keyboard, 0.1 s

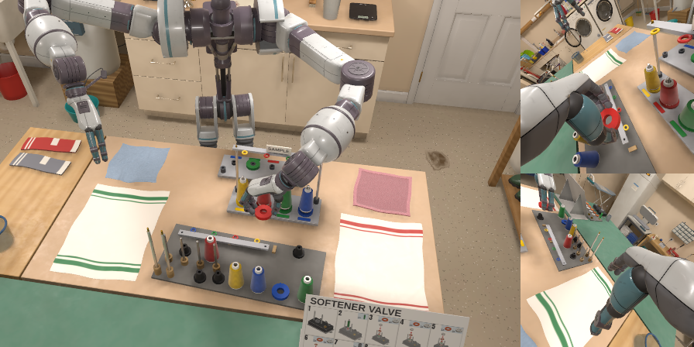R -526 1035 1209, 1 100 0, 38 0 -93, 119, tips 21 -14 152, 30 130 154, 6 130 155. L 22 1173 1051, 1 100 0, 98 -1 -21, 50, tips 22 -19 153, 34 -88 155, 9 -91 155. Base. Camera 1372, 1 69 72, 100 -1 0

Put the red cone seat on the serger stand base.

L> a4 r18 w15 x15
